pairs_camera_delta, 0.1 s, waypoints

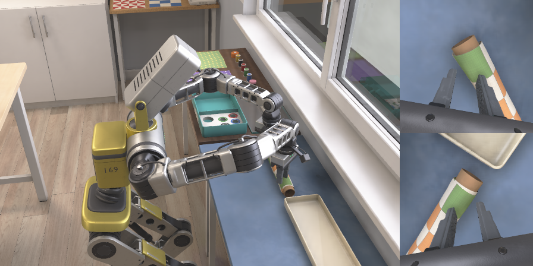R 296 159 1547, 1 84 55, -61 44 -66, 31. L 273 61 1707, 2 84 55, 80 32 -51, 31. Base. Camera 1045, -1 -84 -55

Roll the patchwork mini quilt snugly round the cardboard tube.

R: position x=-1 y=+6 z=+3 rotation rx=+0.0 ry=-0.2 rz=+0.5 | L: position x=+0 y=+0 z=+0 rotation rx=+0.0 ry=-0.5 rz=+0.6 grip=+1 | base forward=+0 left=+0 turn_left=+0.0
